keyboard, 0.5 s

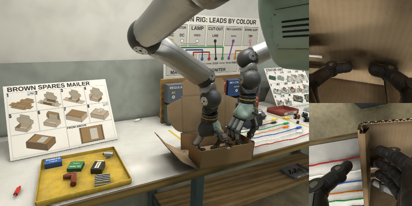R 353 351 794, 0 100 0, -95 0 -30, 36, tips 0 -22 145, 23 32 147, 0 32 146, -23 31 147. L 216 411 802, 6 98 17, -95 10 -30, 22, tips 0 21 128, 23 -101 131, 0 -19 130, -23 -103 129. Base. Camera 416, 0 25 97, 100 1 0

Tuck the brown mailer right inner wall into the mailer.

R> a4 f1 s1 x8 thumb 0 7 0 L> r1 s1 z9 index 0 -1 -2
